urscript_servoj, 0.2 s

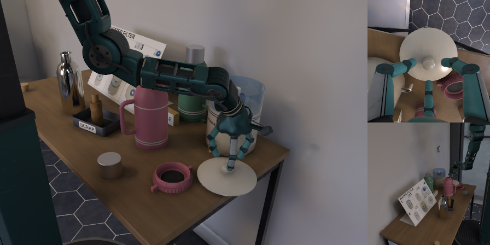R joints 60 14 70 25 -51 139, 329 -357 73, 0 0 -100, -88 48 0, 61, tips 0 -38 152, 33 19 152, -34 20 152. Torso joints 814. Base. Camera -331 -646 571, 72 49 -48, 58 -81 4
servoj([1.0464, 0.2449, 1.2229, 0.4389, -0.8936, 2.4235])
rq_move(150)
set_thumb([0.000, -0.038, 0.152])
set_index([0.033, 0.019, 0.152])
set_middle([-0.034, 0.020, 0.152])
set_torso([0.814])
set_base([0.000, 0.000, 0.0000])

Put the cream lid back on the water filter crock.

servoj([1.0470, 0.2668, 1.0930, 0.4833, -0.7964, 2.3575])
rq_move(187)
set_thumb([0.000, -0.032, 0.151])
set_index([0.025, 0.014, 0.150])
set_middle([-0.026, 0.015, 0.150])
set_base([0.000, 0.000, 0.0001])
